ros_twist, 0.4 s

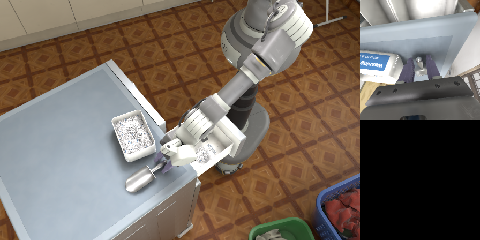R 603 380 139, 49 -4 -87, -24 95 -18, 32. Camera 719 739 1021, -22 -47 -85, -92 39 2

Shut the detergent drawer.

twist: {linear: {x: -0.024, y: -0.004, z: 0.087}, angular: {x: 0.01, y: 0.05, z: 0.00}}
gripper: {position: 0.032}
